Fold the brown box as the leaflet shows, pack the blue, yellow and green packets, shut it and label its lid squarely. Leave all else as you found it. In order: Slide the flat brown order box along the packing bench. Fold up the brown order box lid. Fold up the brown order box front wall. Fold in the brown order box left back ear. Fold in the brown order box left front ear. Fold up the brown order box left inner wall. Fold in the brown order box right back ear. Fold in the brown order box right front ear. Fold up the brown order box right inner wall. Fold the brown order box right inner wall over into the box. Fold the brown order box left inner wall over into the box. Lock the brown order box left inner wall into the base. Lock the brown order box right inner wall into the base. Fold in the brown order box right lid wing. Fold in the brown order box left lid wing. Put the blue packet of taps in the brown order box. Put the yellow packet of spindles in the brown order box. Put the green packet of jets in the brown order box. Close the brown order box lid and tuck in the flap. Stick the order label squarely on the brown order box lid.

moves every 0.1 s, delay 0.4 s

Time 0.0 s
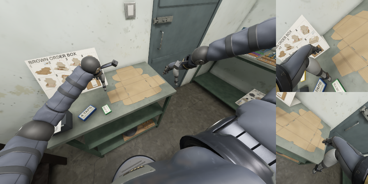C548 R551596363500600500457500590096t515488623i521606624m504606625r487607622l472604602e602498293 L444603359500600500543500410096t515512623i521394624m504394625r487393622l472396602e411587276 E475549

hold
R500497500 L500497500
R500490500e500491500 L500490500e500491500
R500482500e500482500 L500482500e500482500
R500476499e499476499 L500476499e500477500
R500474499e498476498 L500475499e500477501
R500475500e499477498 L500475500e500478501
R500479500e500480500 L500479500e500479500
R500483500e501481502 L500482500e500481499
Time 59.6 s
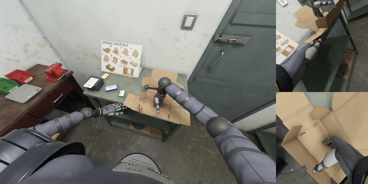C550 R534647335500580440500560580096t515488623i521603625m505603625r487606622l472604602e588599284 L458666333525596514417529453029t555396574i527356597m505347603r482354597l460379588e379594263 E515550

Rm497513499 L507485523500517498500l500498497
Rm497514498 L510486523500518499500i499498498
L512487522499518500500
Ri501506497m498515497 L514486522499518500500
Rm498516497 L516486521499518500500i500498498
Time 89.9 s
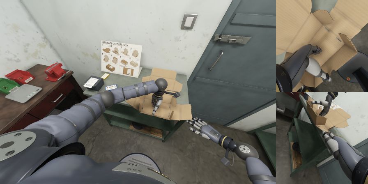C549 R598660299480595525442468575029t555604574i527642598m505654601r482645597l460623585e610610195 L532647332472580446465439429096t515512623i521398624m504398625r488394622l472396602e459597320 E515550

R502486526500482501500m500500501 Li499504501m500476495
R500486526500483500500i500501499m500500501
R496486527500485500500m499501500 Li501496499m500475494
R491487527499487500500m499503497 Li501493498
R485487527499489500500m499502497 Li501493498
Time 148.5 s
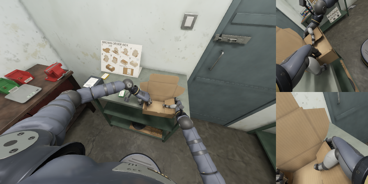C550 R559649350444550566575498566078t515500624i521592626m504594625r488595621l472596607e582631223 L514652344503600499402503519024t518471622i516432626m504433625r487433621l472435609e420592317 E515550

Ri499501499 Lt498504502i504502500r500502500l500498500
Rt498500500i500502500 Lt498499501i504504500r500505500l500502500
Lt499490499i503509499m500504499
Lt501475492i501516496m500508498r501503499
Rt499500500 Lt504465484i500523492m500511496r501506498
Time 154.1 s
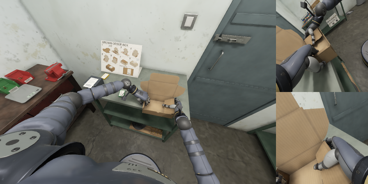C550 R559649350449551570580499559081t515499625i521595625m504594625r488595621l472596607e574634222 L512653348516599495406517529002t517460622i520443625m504443625r487442620l472442610e421596315 E515550

L500516499502499508500t502467482r500501500
L499516499502500509500
Ri500499500 L499517499502500509500
L499518498501500508500e507497504
L498518499500501506500
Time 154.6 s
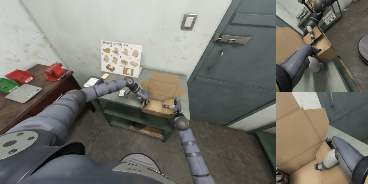C550 R559649350451550572582498557079t515500624i521595625m504594625r488595621l472596607e572634222 L513653350506600499405507529002t518462622i529444625m504444624r488443619l474443609e423594318 E515550

Rt499499500 L498517499500501503500
L497517499
Lt502465480i491516492m500507497r500501500
R502500502499498501500i500499501 L497516499
R506497500496493503500 L499512499500500501500
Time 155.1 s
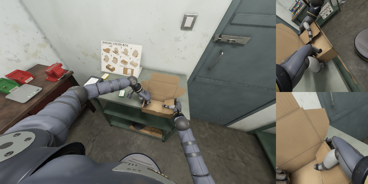C549 R559649350451550572582498557079t515500624i521594625m504594625r488595621l472596607e572634223 L513654350496600502404496529003t519462623i529445624m504444623r488443620l473445609e426591321 E515550

R511494498494487505500 L501510500t503466481i494519491r500502500
R513493496492484506500 L501509501
R515493496491485507500 L501509500500500500500
R517493496490486508500i500501499 Li491517492r500503499
R519493497490487508500e558456515
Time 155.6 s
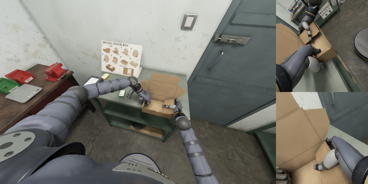C550 R560648349445551566578503563080t515499624i521594626m504594625r488595621l472596607e586630224 L513654349496600502404496529003t517461622i525443624m503443623r488443620l472444609e426591320 E515550

R523493497489489509500
R525494498489489509500t498501501 Li499520491
R524495498491489506500
R522494499494488502500
R519494499497486497500t498501500
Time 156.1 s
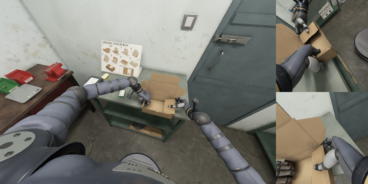C550 R567643345424551541558524578081t516498624i521594625m504594625r488595621l472596607e616610231 L513654349497600503404496529003t518461622i520443624m503443623r487443621l472444609e426591320 E515550

R518494499500484494500t499501500
R518494499501483493500t500500499
R519494499502483492500t501499499
R518494499502482492500
R516495500501484493500
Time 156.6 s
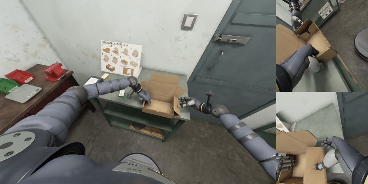C550 R578640343416551516539536585080t514500625i521594625m504594625r488595621l472596607e625598236 L513654349497600503404496529002t517461622i517443624m503443623r487444620l472445609e425591320 E515550

R509497501t501500500
hold
hold
R500501501500500500500
R500501502502498500500t500507500i500493500m500494500r500494500l500495502
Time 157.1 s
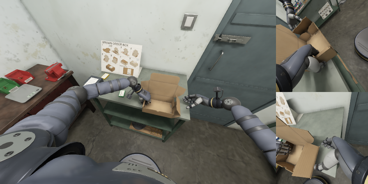C550 R587637341422562494516530594080t514499624i521594625m504594625r488595621l472596607e626595241 L513654349497600503404496529002t517461622i517443624m503443623r487444620l473445609e425591320 E515550

R500500502507494499500m500489500r500489500l500490503
R499500502511490498500t500506500i500494500m500495500r500494500
R499499501513489498500t500506500i500494500m500495500r500495500
R499499501513489498500t500507500m500499500
R499500500513489498500t500501500i500498500m500499500r500499500
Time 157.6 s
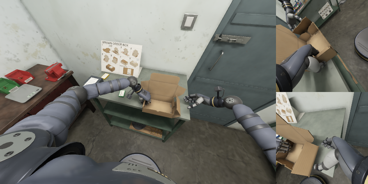C550 R587637341422562493514527595073t515502624i521591625m504591625r488592621l472593608e626596241 L513654349497600503404496529002t517461622i517443624m503443623r487444620l473445609e425591320 E515550

R498499500514489498500t500501500i500499500m500499500r500499500
R498499500514489497500
R499500500513489497500
R499500499513489498500
R498500498514489498500
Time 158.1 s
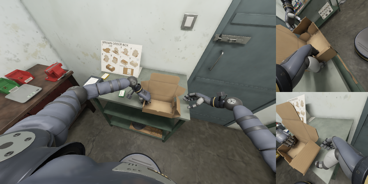C550 R586636340426567494494503600060t515510624i521584625m504585625r488585621l472586610e623600240 L513654349497600503404496529002t517461622i517443624m503443623r487444620l473445609e425591320 E515550

R498500498514489498500
R499499498514488498500e496503504
R499500498513489498500
R499500498513489497500
R499501497513489497500
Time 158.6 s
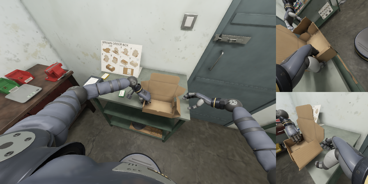C550 R586635339430572497474478594059t515510624i521583625m504584625r488584621l472586610e620603241 L513654349497600503404496529002t517461622i517443624m503443623r487444620l473445609e425591320 E515550

R499500496513489498500
R499501496513489498500
R499501496513489498500
R499501496513489498500
R500501495513488498500
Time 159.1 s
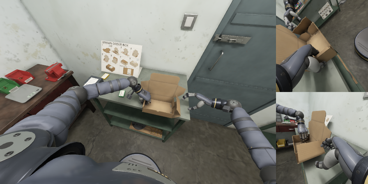C550 R585635337434575502454458578059t515510624i521583625m504584625r488584621l472586610e618605243 L513654349497600503404496529002t517461622i517443624m503443623r487444620l473445609e425591320 E515550

R500502495514488497500
R500502495514488497500
R500503495513489498500
R500503495512489498500
R500503495512489498500 Lt503467482r501503499l499500500
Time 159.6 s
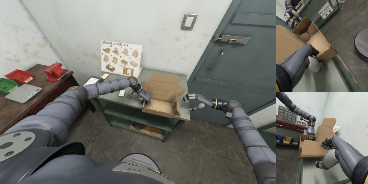C550 R584635334436576507438443553059t515510624i521583625m504584625r488584621l472586610e615607245 L513654349497600503404496529002t517461622i517443624m503443623r487444620l473445609e425591320 E515550

R495504497512490499500
R480507503508494501500
R468508508504497503500e489509504
R466508509502499504500
R470506509501500504500
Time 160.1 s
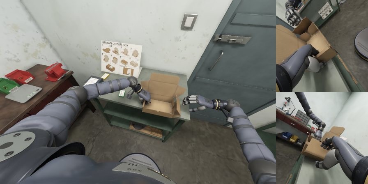C550 R584636331437576514427436524059t515510624i521583625m504584625r488584621l472586610e613608248 L513654349497600503404496529002t517461622i517443624m503443623r488444620l472445609e425591320 E515550

R472505508500500503500
R475503508500500500500
R481504506499500495500
R485504505498500491500
R490505504496501487500t500501500
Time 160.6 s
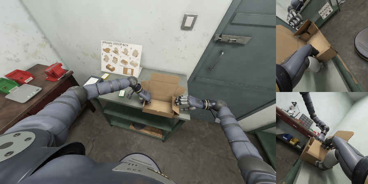C550 R568639334432572516430430516059t515510624i521583625m504584625r488584621l472586610e607613250 L513654349497600503404496529002t517461622i517443624m503443623r488444620l472445609e425591320 E515550

R493505504496501486500
R496503503498500491500t500502500
R499502502
hold
Rt500503501
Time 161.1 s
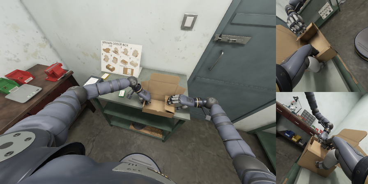C550 R560641336444582513420442519060t515509624i521583625m504584625r488584621l472586610e607612251 L513654349497600503404496529002t517461622i517443624m503443623r488444620l472445609e425591320 E515550

R500503502499500498500t500502500i500494500m500495500r500495500l500496500
R498506504497500491500t500501500
R497508506496500485500r500495500
R497508506496500483500i500495500m500501500r500495500l500497499
R498509504496500482500i500495500r500495500l500497500
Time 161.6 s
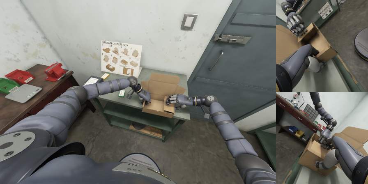C550 R559641336450585512417448520059t515509624i521582625m504583625r488583621l472585610e608611252 L513654349497600503404496529002t517461622i517443624m503443623r488444620l472445609e425591320 E515550

R499511502495500482500t500509500i500497500m500498500r500495500l500494500e506488511
R501511501495500482500e504488511
R502511501496500484500t500508500i500499500m500495500r500497500l500496500
R501511502497500486500t500505500i500496500m500496500r500496500l500496500 Li503521490l501500500
R501511501497500488500t500504500i500494500m500496500l500496500
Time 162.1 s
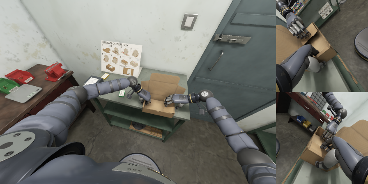C550 R559646337478597505405478522052t515511624i521574625m504581625r488575621l472578609e610606257 L513654349497600503404496529002t517461622i517443624m503443623r488444620l472445609e425591320 E515550

R502510501497500489500t500505500i500495500m500496500r500496500l501496500
R504509500498500492500t500506499i500496499m500496499r500496500l501496500
R505507500499500495500t500506499i500496499m500496499r500496500l500496500
R504505500i500496500m500496500r500496500l500496500
R504503500r500499500
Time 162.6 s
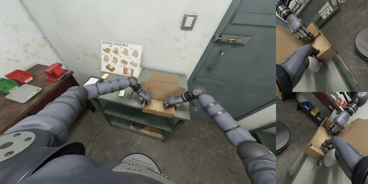C550 R561652337504600499403504523037t515520624i521570625m504574625r488570621l472572609e610603262 L513654349497600503404496529002t518461622i521443625m503443623r488444620l472445609e426591320 E515550

R504501500t500502500i500497500m500498500r500499500l500498500
R505500500500500501500t500503500i500496500m500498500l500498500
R506500500501500506500i500495499m500497500l500498500
R506501500502500509500t500503500i500494499l500498500
Rt500503500i499493499m500496500l500497500
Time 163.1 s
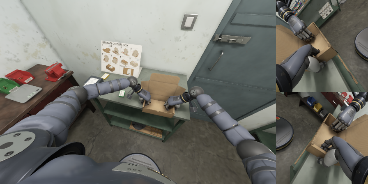C550 R562653336508600498403508523028t516526623i521568625m504569625r488567622l472567610e610603262 L513654349497600503404497529002t518461622i521443625m503443623r488444621l473444609e426591320 E515550

R502500501500500502500t500505499i499492499m500496499
Rt500506499i499491499m500495499l500498500 Lt503468482i499522489m501509496l501501500
R502501501t500508498i500490498m500494499r500498499l500498500
Rt501509498
R500501501t501510497i500489497m500494498 L500501501500500500500
